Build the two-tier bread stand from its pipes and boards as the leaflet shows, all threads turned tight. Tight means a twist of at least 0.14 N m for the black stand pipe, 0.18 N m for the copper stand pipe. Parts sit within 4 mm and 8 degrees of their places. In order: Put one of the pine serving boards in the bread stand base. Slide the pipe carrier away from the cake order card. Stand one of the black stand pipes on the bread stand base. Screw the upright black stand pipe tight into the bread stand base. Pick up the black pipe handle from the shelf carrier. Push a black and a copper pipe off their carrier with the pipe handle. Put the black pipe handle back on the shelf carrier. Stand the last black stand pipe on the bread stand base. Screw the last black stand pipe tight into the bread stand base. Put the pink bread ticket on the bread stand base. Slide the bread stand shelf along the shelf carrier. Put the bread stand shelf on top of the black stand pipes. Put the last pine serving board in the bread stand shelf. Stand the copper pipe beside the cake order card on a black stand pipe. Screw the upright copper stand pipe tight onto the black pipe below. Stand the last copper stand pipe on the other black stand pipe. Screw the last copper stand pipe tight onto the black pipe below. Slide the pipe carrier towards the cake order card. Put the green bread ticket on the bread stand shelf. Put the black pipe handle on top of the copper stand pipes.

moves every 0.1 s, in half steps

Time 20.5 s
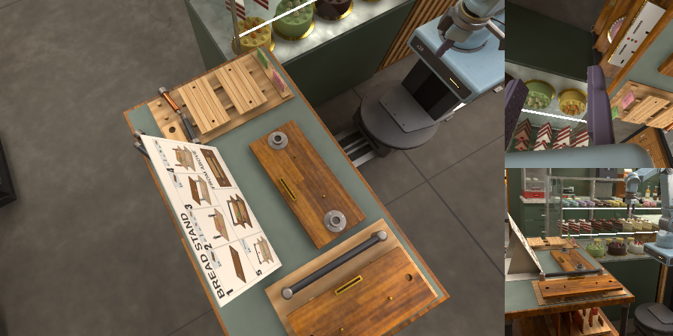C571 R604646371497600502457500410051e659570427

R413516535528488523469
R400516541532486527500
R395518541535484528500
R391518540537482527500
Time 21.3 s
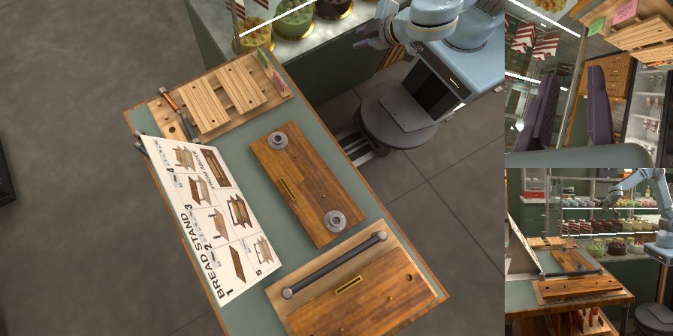C571 R558654386452578541479536409026e641580412

R394524524544466524500
R396530516547462521500
R402538507546460519500
R409546497547458516500
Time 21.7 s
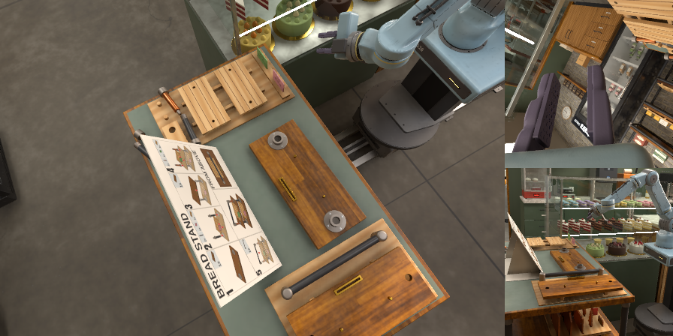C571 R535661389429553546496563422026e632589402

R414552490550456513500
R423564484550454508500
R432574480549454506500
R441584476547454503500e455574459
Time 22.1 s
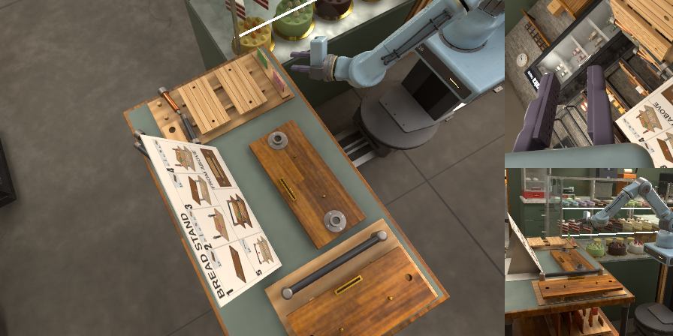C571 R519675385412533535513587452026e622604391

R449592470548454498500
R458592471545456497500
R465588472541460499500
R475568478530470499500
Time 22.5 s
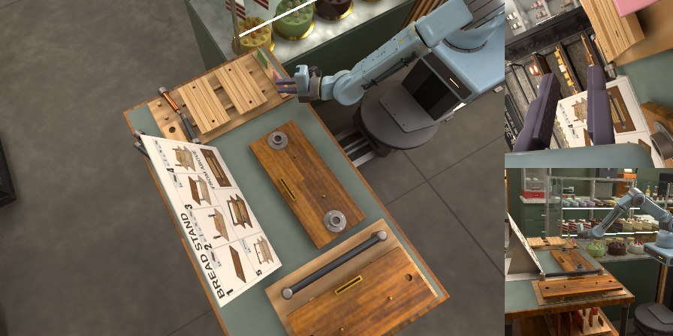C571 R510694379405525517523596488026e614620383

R483544488522482501500
R492520493
R498506496502496499500
hold
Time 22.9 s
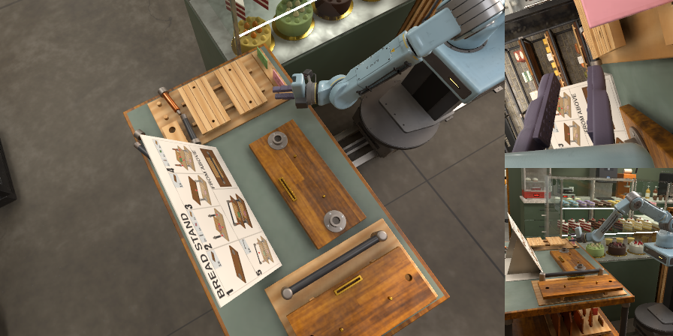C571 R509698378404524512524597496026e611626382

R501500502500500500500
R499502498
R497508499
R496516502
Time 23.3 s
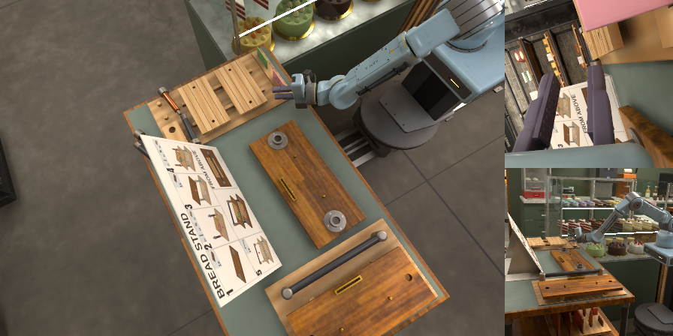C571 R508699378404524513524597496026e611626382

R495530498
R492540497498500501500
R488542499
R485536500
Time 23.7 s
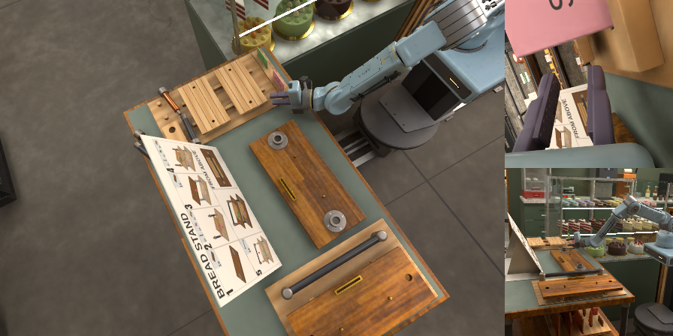C571 R506708377404524512523597495026e608633381

R478522501
R476512504
R476504504
R479502503
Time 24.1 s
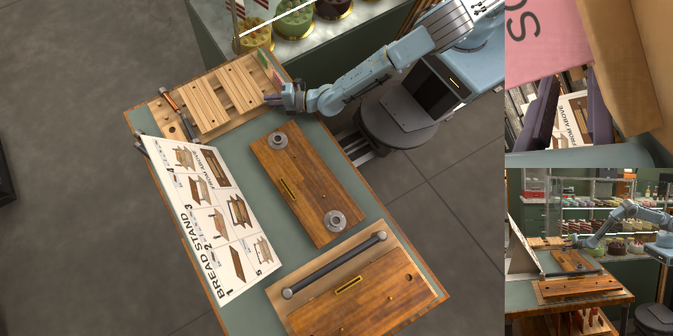C571 R501710378404524512523597495026e605638382

R484502503
R488502503
hold
hold
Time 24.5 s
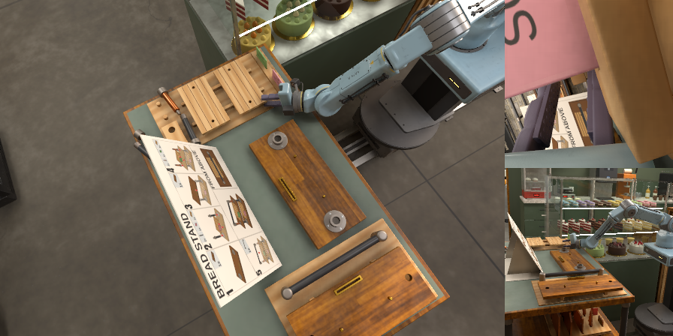C571 R499710378404524513523597495026e603639383

R496496502500500504500
R496488502500500511500
R495482502503500516500
R496480502503500516500
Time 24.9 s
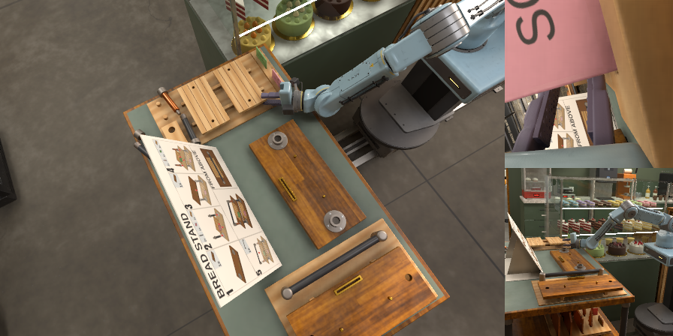C571 R499707379402516513515599496026e604640382

R499486498503498512500
R501490497501498508500
hold
hold
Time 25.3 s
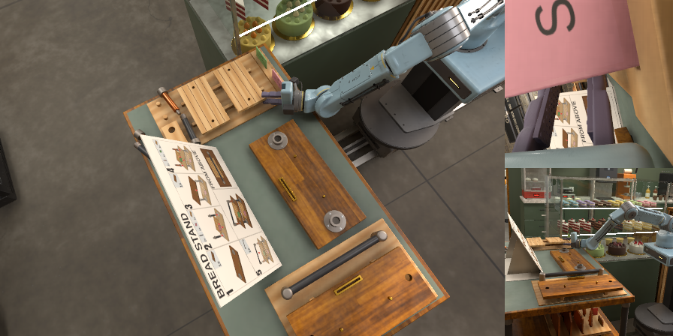C571 R499706378401511512510599497026e605641380

hold
R500500500500500500474
hold
hold
hold
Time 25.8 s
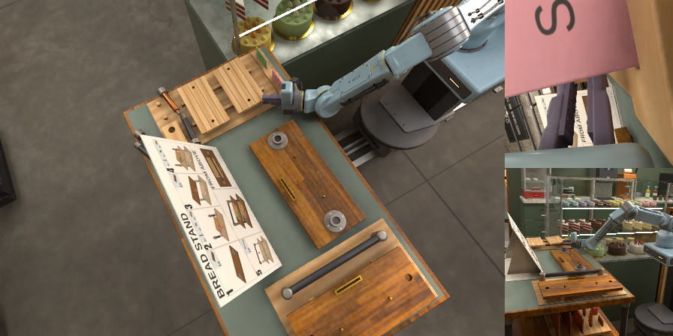C571 R499706378401511512510599497011e605641380

hold
hold
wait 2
R501490502
R504478498
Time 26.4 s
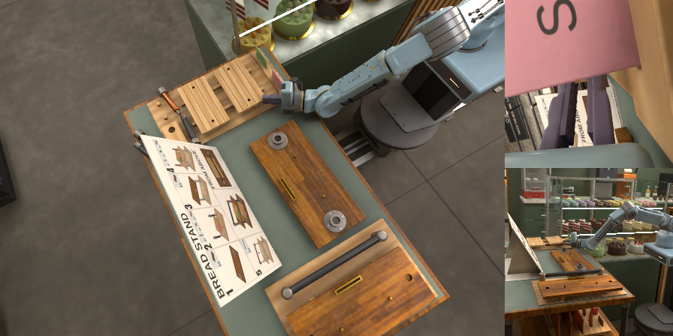C571 R499705378401511512510599497010e605641381

R511460491
R519450478
R533450457501500502500
R547458433
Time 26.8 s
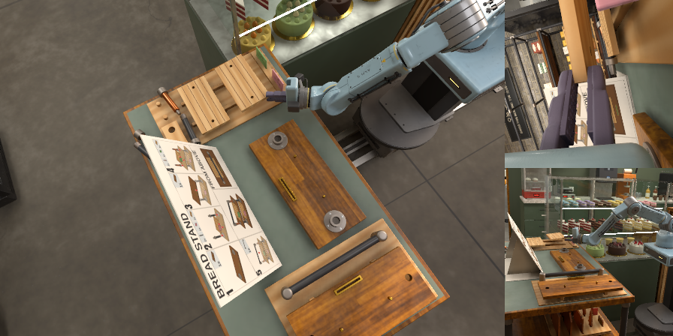C571 R503696374401511512511599497010e610633379

R554466416499498503500
R556476415
R558488410
R559498407502498504500
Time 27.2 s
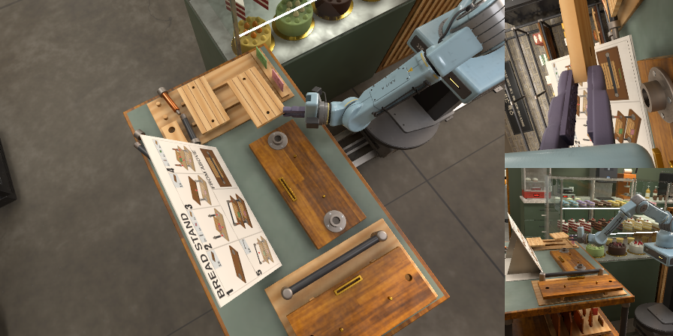C571 R516690355401510512510599496010e621629371

R559502407
R560502409
R558502410
R558502410499498503500
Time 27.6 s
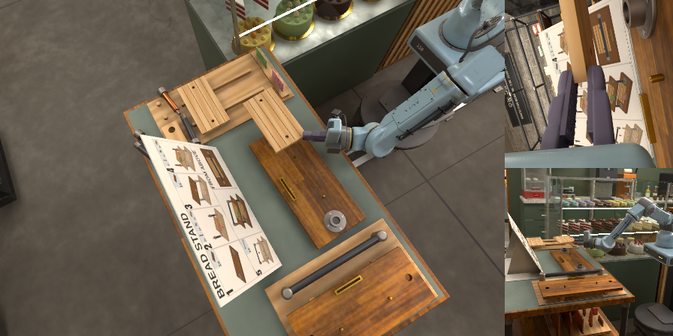C571 R529691335401509511509600497010e630632363

R560504409
R559504407502498504500
R556512411
R557520413499498503500
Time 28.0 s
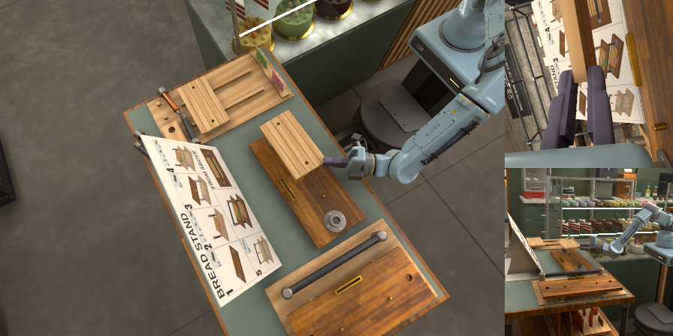C571 R543692315401508510507600497010e639639356

R555528418
R551532422
R536526444501498502500
R522516466
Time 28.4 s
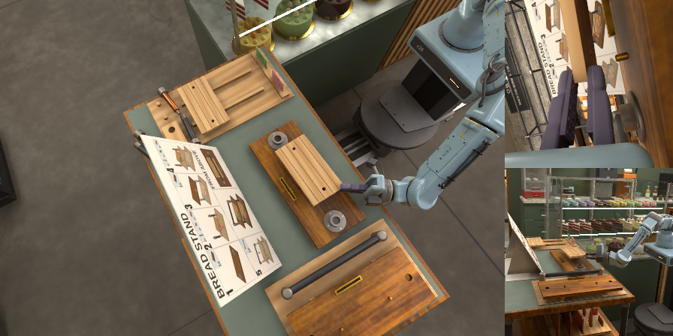C571 R553699300401507509507600496010e644652351

R509506485
R504502494
hold
R500500500
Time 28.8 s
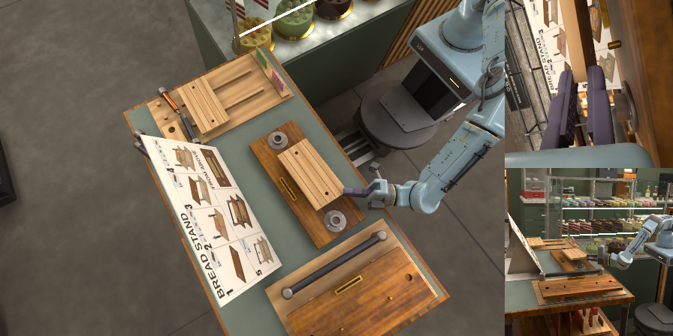C571 R555700298401507509507600496010e645654351

R500502500
R497510499503500503500
R496518500504500505500
R496520500
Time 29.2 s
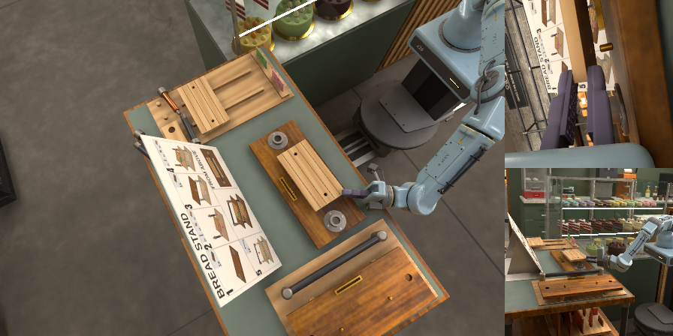C571 R554702298401505509505600498010e644657350

R498514501
R500514500501500502500
R500512500
R500508500
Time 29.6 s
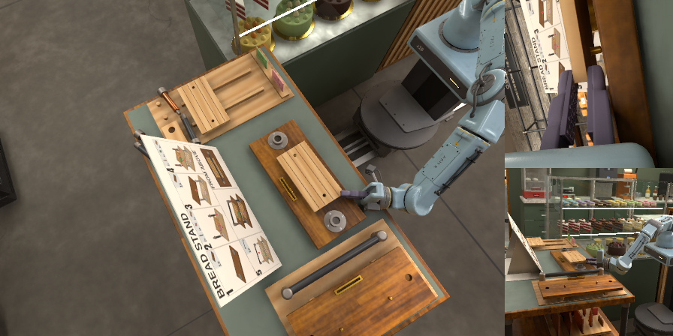C571 R554705298401505509505600498010e644660350

R500504500
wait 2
R501502497
R500502496
R499502494
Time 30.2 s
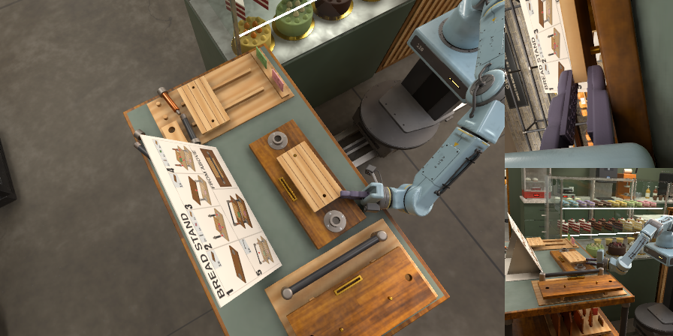C571 R554705297401505509505600498010e644661350

hold
R498502496
R497502499
R496502502
R498502505
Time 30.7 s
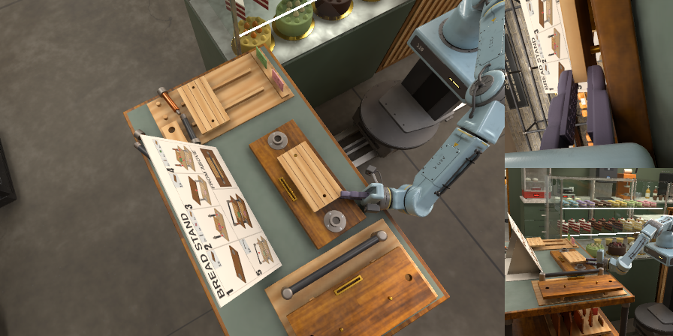C571 R554705297401505510505600498010e644661350

R499502507
R499502507
R500502504
R502502504
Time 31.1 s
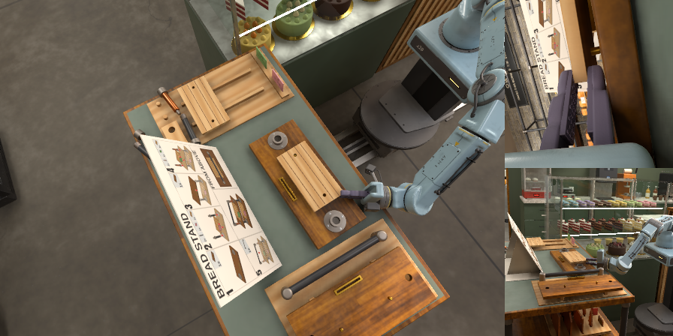C571 R554705298400505509504600498010e644659350

R502502499
R501502497
R500502496
R499502494
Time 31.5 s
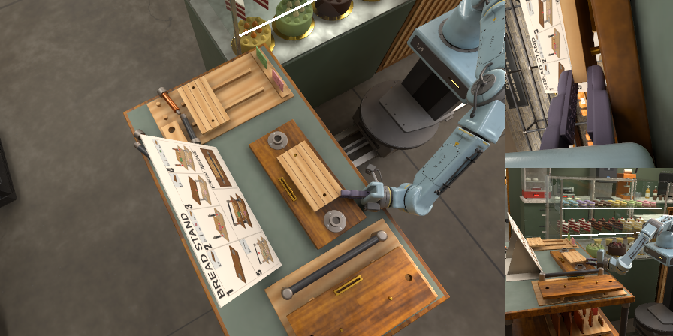C571 R554705298401505509505600498010e644660350

R498502496
R498502501
hold
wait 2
R497502497
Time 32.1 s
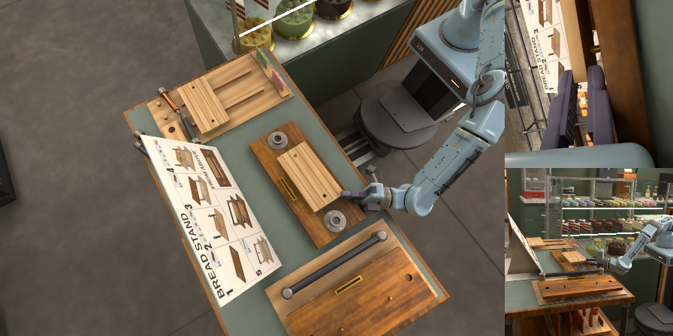C571 R554705297401505509505600498010e644660350

R498502495
R498502495
R497502497
R496502500
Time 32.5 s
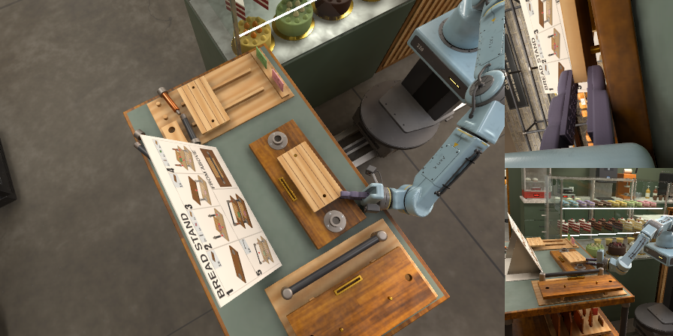C571 R554705297401505510505600498010e644661350

R495502504
R495502509
R496502511
R499502512
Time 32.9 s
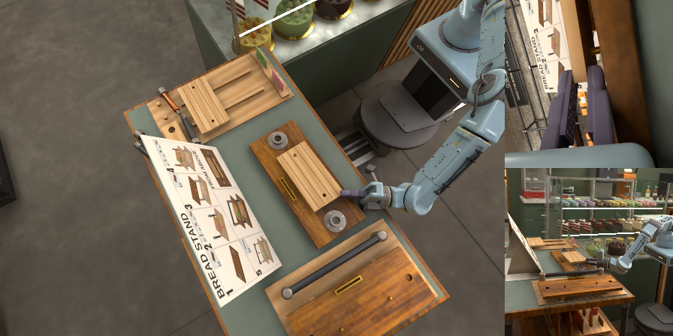C571 R554705298400505508504600498010e644659350

R500502509
R501502506
R501502502
R501502497
R499502494
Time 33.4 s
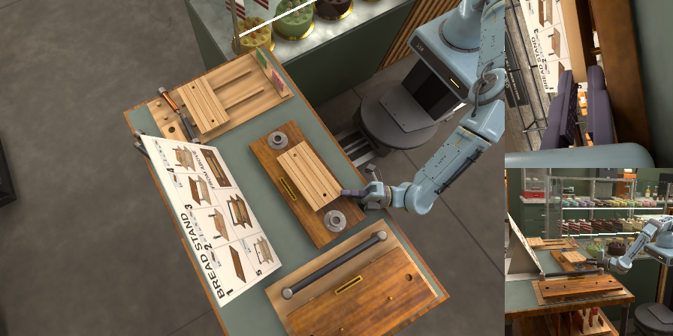C571 R554705298400505509505600499010e644659350

R497502493
R497502499
R499502503
R499502503
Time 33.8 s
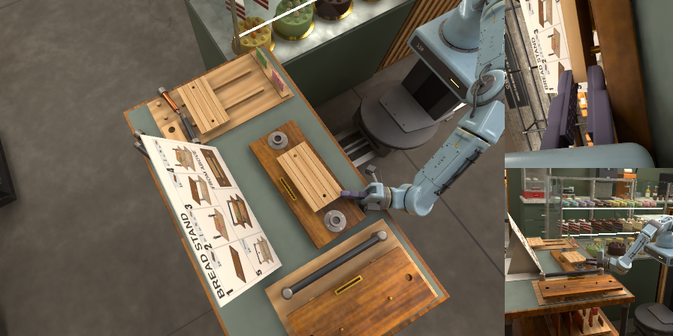C571 R554705298401505509505600498010e644660350

hold
hold
R500500500
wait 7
R500500500500500500511
hold
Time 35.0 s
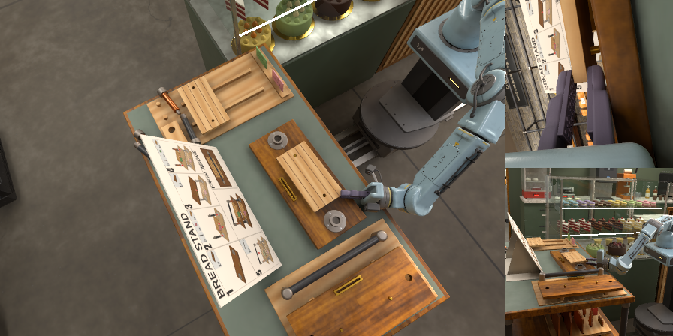C571 R554705298401505509505600498016e644660350

hold
hold
hold
R498502501499500494500
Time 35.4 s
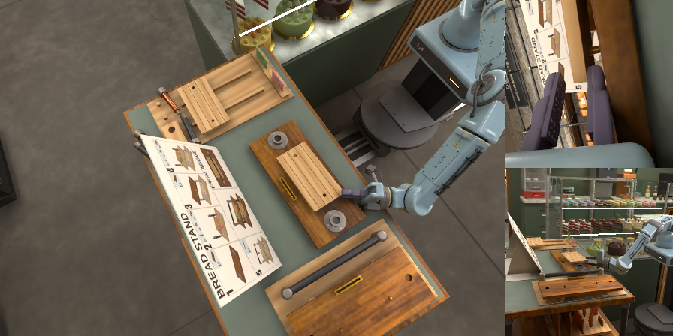C571 R554705298401505509505600498021e644660350

R498504501499500487500
R498504501498500481500
R503504501497500479500
R509502500497500484500
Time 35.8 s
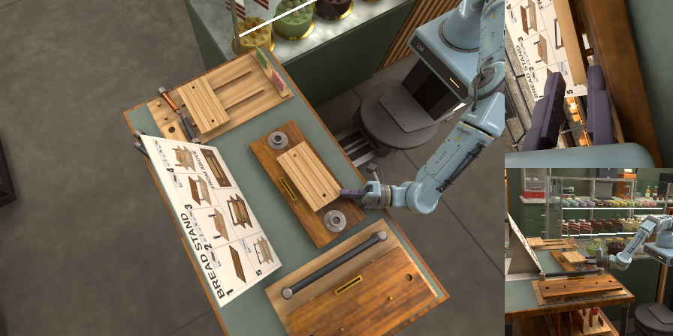C571 R554706298402519509519598497021e642655351

R517502499499500492500
R521498497
R523492496
R520478495
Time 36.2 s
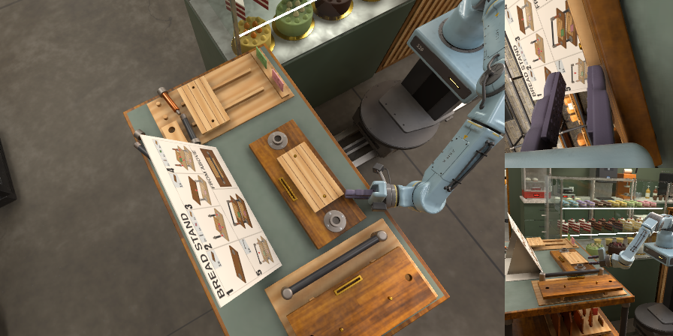C571 R559705297403521509521598497021e644651351

R516466497
R513468499
R509476500
R503488501
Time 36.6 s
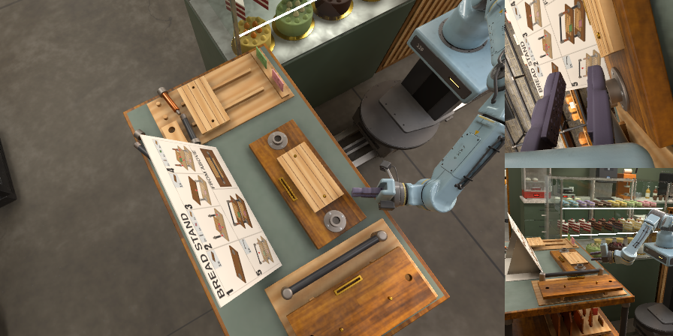C571 R561699297403521509521598497021e647645352

hold
hold
hold
R498500501499500498503
R492496510500504496500
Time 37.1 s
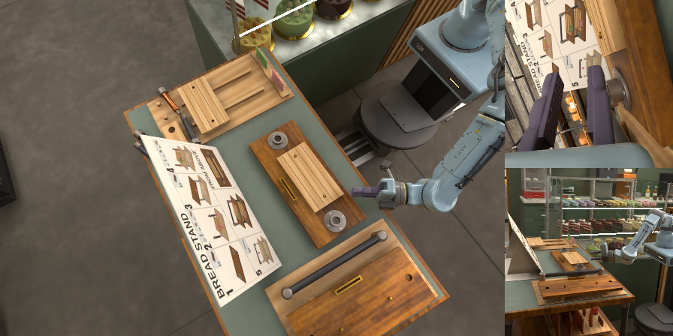C571 R561699297403522509522598496024e647645352

R480492524499508492500
R465486544495512485500
R450478564493518479500
R442474575493522475500
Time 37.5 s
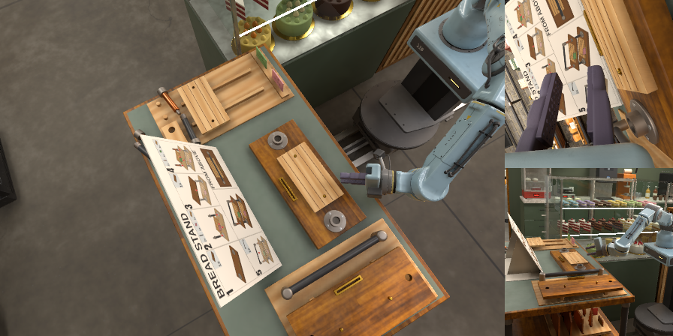C571 R552695308408534519533594490024e640638356

R439474578492524473500
R441476579490524474500
R442478581489524472500
R441484584487522471500
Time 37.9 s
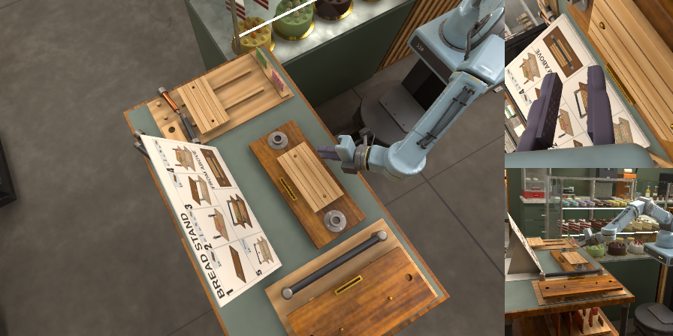C571 R539690325422554531549584476024e627630366

R444490585482522471500e431474566
R447494583480522470500
R446496586478522470500
R446504586474522472500
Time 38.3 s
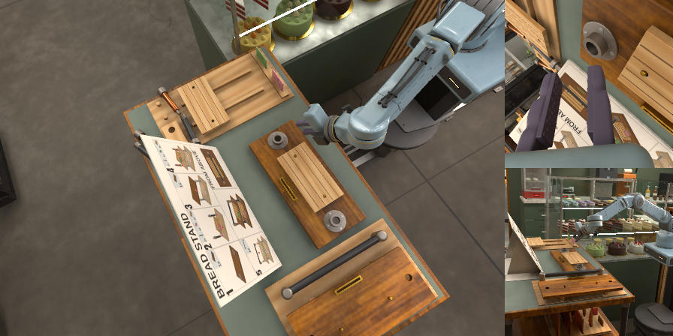C571 R527689344442575532560566455024e613626381

R448508585471522474500
R449514582467520475500
R447518583466520478500
R445524582463518482500
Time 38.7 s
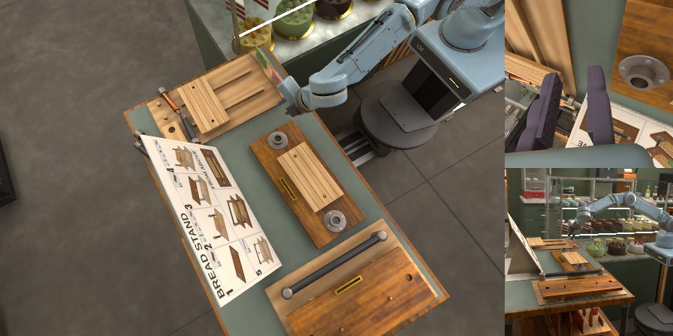C571 R515692361461590519561541433024e600626397

R446528579462518484500
R448530578462516489500
R448534574462516493500
R450534573463514497500
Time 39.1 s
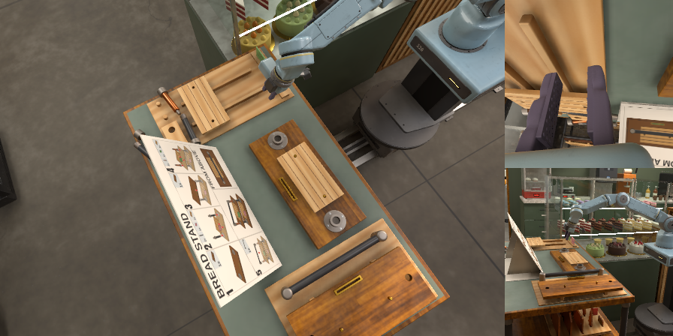C571 R503699378469595497554515417024e589629416

R453534567466512498500
R466524551474510496500
R479514531484506498500
R492506510494502501500
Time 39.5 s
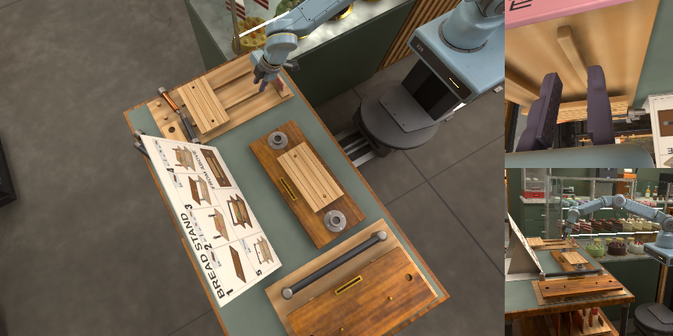C571 R497703387470594483549500413024e584635429

R498504505497502499500
hold
R499500498500500500500
hold
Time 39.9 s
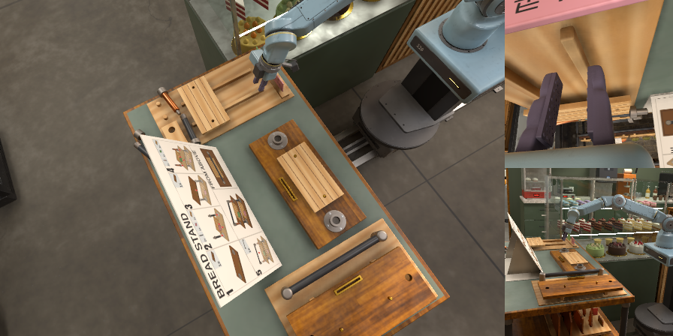C571 R496703387470594482549499413024e583635429

R500500500
R500500500
R500510500
R500522500
R500526500
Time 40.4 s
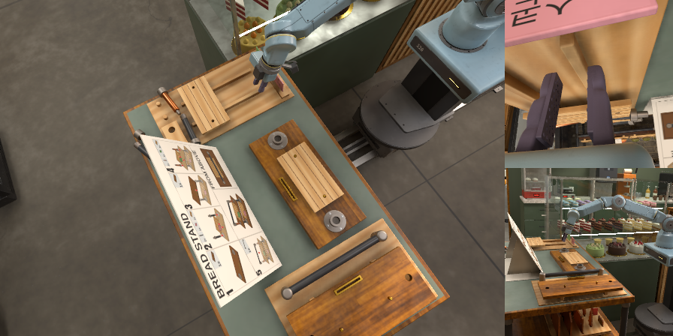C571 R496706387471594482549499413024e583637429

R500522500
R500520500
R500516500
R500512500
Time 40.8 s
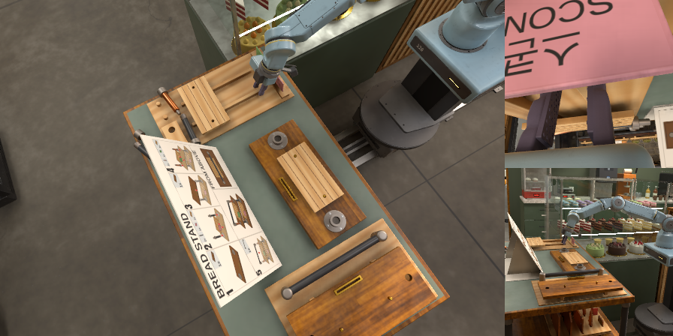C571 R496710387470594482549499413024e582639429

R500506500
R498502505
R495500509500500500476
hold
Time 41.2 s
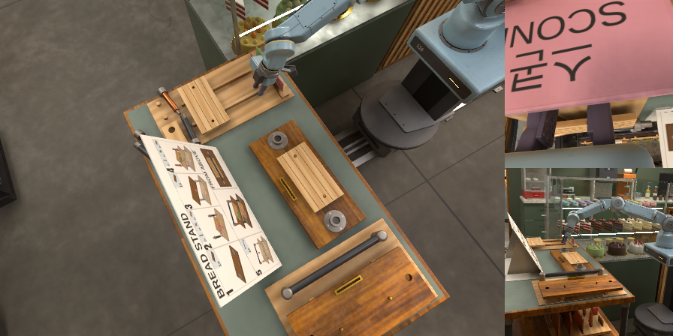C571 R496711388470594482549499413024e582639430

hold
hold
hold
hold
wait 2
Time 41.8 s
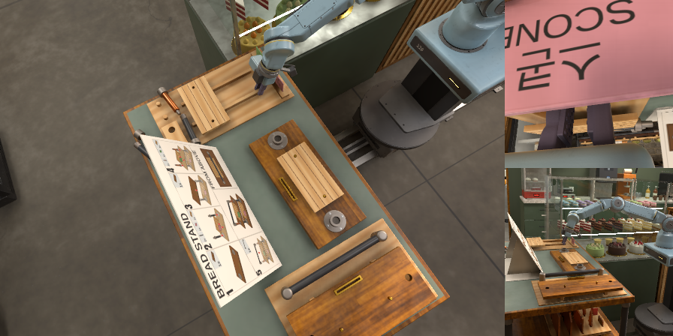C571 R496711388471594482549499413012e582640430

Re499502507
R501500502
R503500503
R510500507
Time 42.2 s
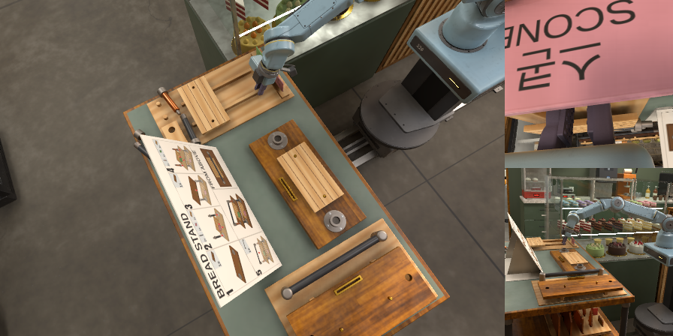C571 R496711388470594482549499413012e582640431

R515500509
R518500511
R524500513
R529500515
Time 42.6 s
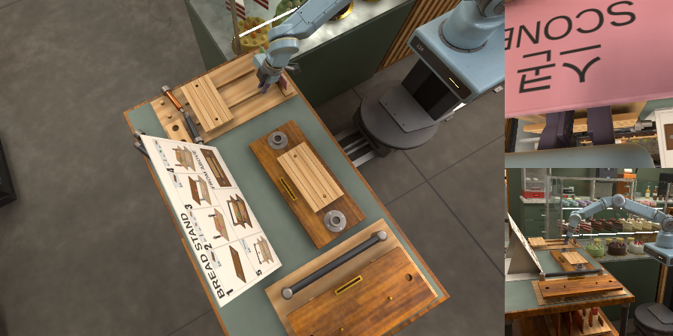C571 R499711390470594482549499413012e583634434

R532500518
R533500520
R535500519
R532500518
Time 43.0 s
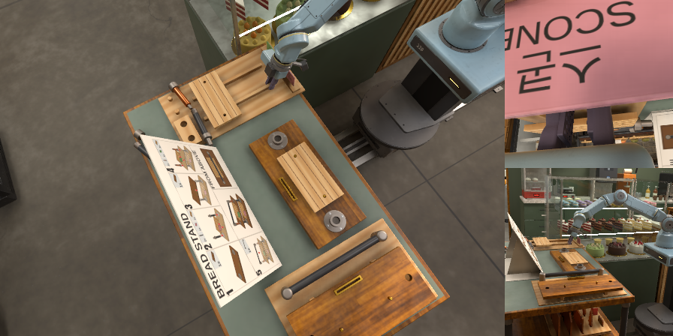C571 R506711394470594482549499413012e586627438

R534500517
R535500519
R533500520
R533500520
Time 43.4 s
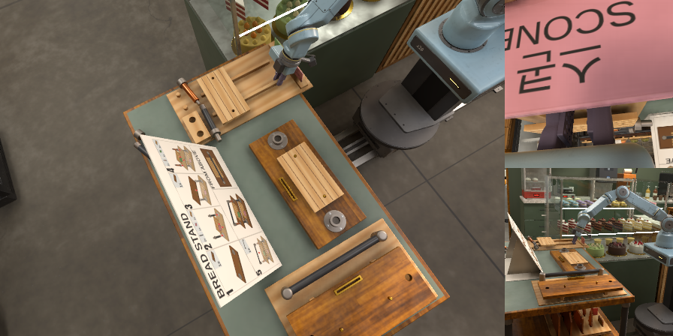C571 R513711398470594482549499413012e589620441

R532500518
R534500517
R532500518
R532500518
